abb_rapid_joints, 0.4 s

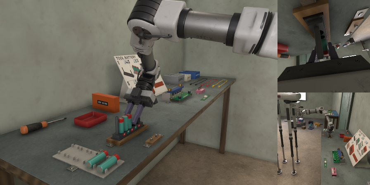R joints -10 104 122 88 87 102 19, 741 -92 57, 0 71 -71, -100 0 0, 30. Torso joints 637. Base. Camera 320 520 323, 52 -83 -22, -85 -53 -1
MoveAbsJ [-10.0,104.3,122.4,87.6,87.3,101.9,18.7], vmax, fine, tool0;
g_MoveTo 29.7;
Set_torso [637.4];
Set_base [0.0,0.0,0.0];

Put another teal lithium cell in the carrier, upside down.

MoveAbsJ [-10.3,105.4,121.7,88.1,86.6,102.5,19.0], vmax, fine, tool0;
Set_base [0.1,0.0,0.0];
